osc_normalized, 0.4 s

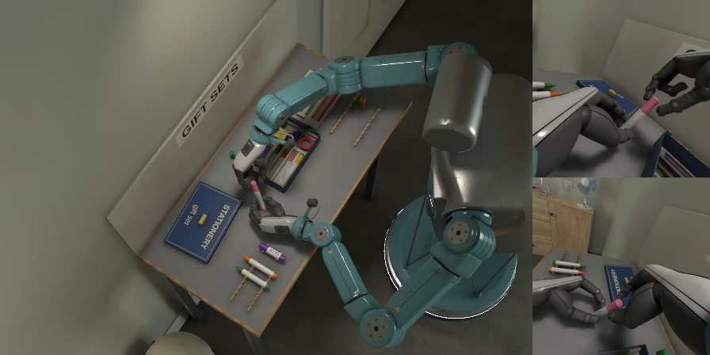R 650 54 115, -16 31 -94, 87 50 2, 11, tips 15 28 124, 15 66 126, 6 44 71. L 634 81 47, 46 -81 -35, -87 -49 0, 10, tips 16 -35 124, 24 -60 125, 7 -59 125. Base. Camera 454 780 1799, 9 -40 -91, -100 -7 -7

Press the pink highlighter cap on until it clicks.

[0.055, -0.006, 0.100, 0.000, 0.000, 0.000, 0.77, 0.000, 0.000, 0.000, 0.000, 0.000, 0.000, 0.000, -0.001, 0.014, 0.000, 0.000, 0.000, 0.000, 0.000, 0.000, 1.00, 0.000, 0.000, 0.000, 0.000, 0.000, 0.000, 0.000, 0.000, 0.000, 0.000, 0.000, 0.000]
